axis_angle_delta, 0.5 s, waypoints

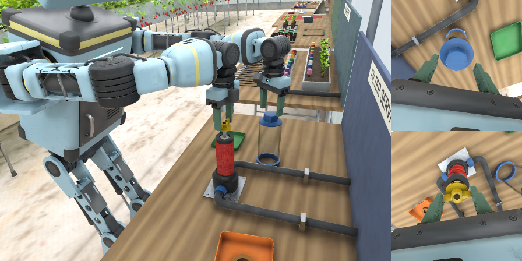R 542 -22 256, -1 -1 -100, 28 96 -1, 53. L 660 161 234, 0 1 -100, -76 65 1, 71. Base. Camera 764 -762 648, -35 81 -47, 93 36 -7

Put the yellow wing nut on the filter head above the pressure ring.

right position: 0.0 0.0 -2.4; rotation: 0.01 0.00 -1.00 6.7; gripper: 4.5
left position: 0.0 0.0 -2.5; rotation: 0.01 -0.61 -0.79 0.1
base: 0.0 0.0 0.0
